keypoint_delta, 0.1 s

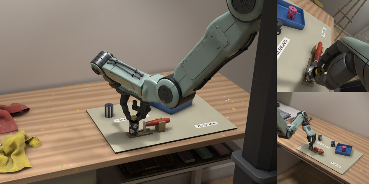R 5 837 1575, 0 100 0, 99 0 17, 18, tips 20 34 149, 31 71 150, 8 70 150, -13 51 68. Base. Camera 933, 1 42 91, 100 -2 0

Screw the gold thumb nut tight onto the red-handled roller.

R499500501505500500496500499t499500500i500500499m500501500r500499500 B500500500
